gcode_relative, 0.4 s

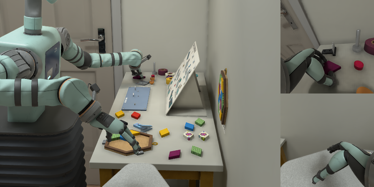R 421 -462 203, 22 36 -91, 85 -53 0, 81, tips 13 -10 103, 18 89 104, 3 90 105. L 357 769 5, 35 29 -89, 63 -78 0, 22, tips 13 -15 91, 14 -61 92, 5 -37 62. Base. Camera 562 -1456 705, -9 94 -34, 100 8 -2

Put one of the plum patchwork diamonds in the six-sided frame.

T2 G91 G1 X-0.3 Y-0.4 Z13.2 A0.0 B0.0 C0.0 S5.2
T2 M100 (thumb) 1.1 -4.5 -1.5
T2 M100 (index) 1.5 4.5 -1.3
T2 M100 (middle) 0.0 -0.1 -2.7
